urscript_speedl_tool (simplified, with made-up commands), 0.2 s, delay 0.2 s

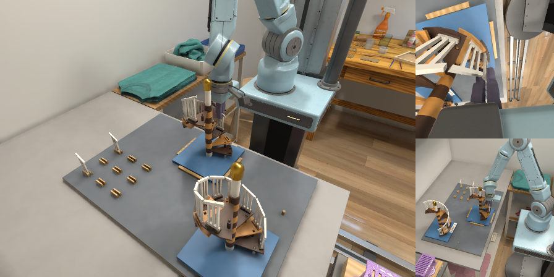R 35 414 625, 1 100 0, 57 0 82, 3. Base. Camera 566, -1 64 77, 100 1 0

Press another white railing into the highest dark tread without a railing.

speedl(in_tool([0.000, 0.000, 0.000, 0.00, 0.00, 0.00]), a=5)
rq_move(188)
set_base([0.000, 0.000, 0.00])
